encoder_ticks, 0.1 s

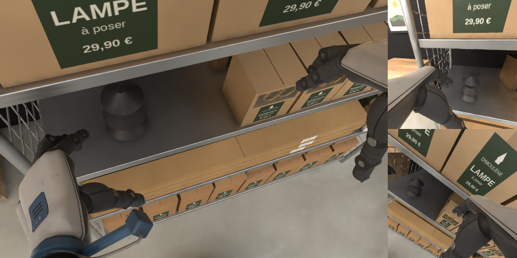R joints -20 14 -28 143 -16 -87 28, 400 -119 1334, 0 0 -100, 100 0 0, 136, tips 21 -15 175, 30 148 177, 6 149 178, -18 150 173, -40 147 146. L joints -33 13 -2 121 8 -33 46, 479 231 1209, 34 -47 -82, -88 -46 -11, 128, tips 21 6 177, 33 -144 178, 9 -142 178, -14 -57 93, -30 -55 84. Torso joints 945. Camera 270 204 1747, 40 -24 -89, -34 -93 10
1817,2209,1727,3679,1862,1062,2367,136,21,-15,175,30,148,177,6,149,178,-18,150,173,-40,147,146,1674,2194,2031,3425,2144,1668,2575,128,21,6,177,33,-144,178,9,-142,178,-14,-57,93,-30,-55,84,945

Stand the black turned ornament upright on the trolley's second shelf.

1816,2210,1728,3678,1863,1064,2368,136,21,-15,175,30,148,177,6,149,178,-18,150,173,-40,147,146,1676,2158,2037,3373,2141,1758,2640,128,21,7,176,34,-142,178,9,-141,178,-14,-57,95,-29,-55,84,946
